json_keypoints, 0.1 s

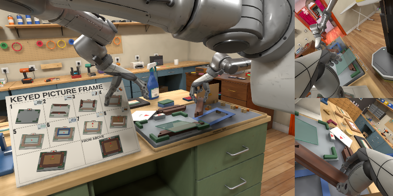R 590 -141 953, 0 -3 -100, 71 70 -2, 24, tips 15 29 134, 25 69 135, 6 69 135, -11 47 60. L 465 324 1068, 0 0 -100, 5 100 0, 104, tips 7 24 126, 25 -126 126, 7 -127 126, -11 -127 123. Base. Camera -189 578 1266, 86 -44 -26, -47 -88 -7
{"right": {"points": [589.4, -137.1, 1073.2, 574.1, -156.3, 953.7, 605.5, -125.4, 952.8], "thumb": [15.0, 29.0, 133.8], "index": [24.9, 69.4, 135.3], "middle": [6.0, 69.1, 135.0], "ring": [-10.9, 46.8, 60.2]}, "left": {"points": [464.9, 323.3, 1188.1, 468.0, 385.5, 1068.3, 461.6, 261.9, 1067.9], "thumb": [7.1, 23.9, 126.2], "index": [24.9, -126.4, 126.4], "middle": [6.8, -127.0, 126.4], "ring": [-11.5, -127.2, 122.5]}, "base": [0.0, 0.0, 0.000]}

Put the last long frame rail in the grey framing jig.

{"right": {"points": [592.7, -100.7, 1075.0, 581.8, -114.1, 955.3, 605.6, -97.4, 954.8], "thumb": [17.0, 58.9, 122.8], "index": [23.7, 53.7, 130.2], "middle": [5.9, 53.6, 128.2], "ring": [-10.9, 46.2, 60.3]}, "left": {"points": [464.8, 323.9, 1187.9, 467.8, 385.7, 1068.0, 461.5, 262.6, 1067.8], "thumb": [7.1, 24.8, 126.2], "index": [25.4, -126.5, 125.6], "middle": [6.8, -126.9, 126.4], "ring": [-11.4, -128.0, 122.3]}, "base": [0.0, -0.1, 0.000]}
